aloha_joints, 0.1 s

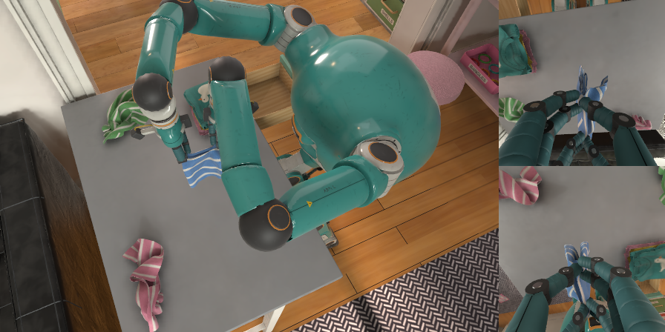R joints 142 40 -76 80 -64 102 -11, 490 17 932, -12 -1 -99, -8 -100 2, 0, tips 0 -8 145, 12 3 145, -12 3 147. L joints 139 51 -64 116 109 -99 5, 399 18 933, 12 -2 -99, 7 100 -2, 0, tips 0 6 145, 12 -11 145, -12 -6 148. Torso joints 281. Base. Camera 516 537 1740, -18 -46 -87, -94 33 2
[2.420, 0.884, -1.123, 2.017, 1.911, -1.730, 0.089, 0.00, 0.000, 0.006, 0.145, 0.012, -0.011, 0.145, -0.012, -0.006, 0.148, 2.474, 0.693, -1.332, 1.393, -1.119, 1.780, -0.194, 0.00, 0.000, -0.008, 0.145, 0.012, 0.003, 0.145, -0.012, 0.003, 0.147, 0.281, 0.000, 0.000, 0.000]

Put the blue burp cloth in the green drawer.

[2.418, 0.847, -1.107, 1.986, 1.902, -1.738, -0.029, 0.00, 0.000, -0.019, 0.130, 0.012, 0.005, 0.139, -0.012, 0.016, 0.136, 2.469, 0.775, -1.331, 1.452, -1.102, 1.770, -0.082, 0.00, 0.000, 0.015, 0.131, 0.012, -0.013, 0.137, -0.012, -0.019, 0.135, 0.281, 0.000, 0.000, 0.000]
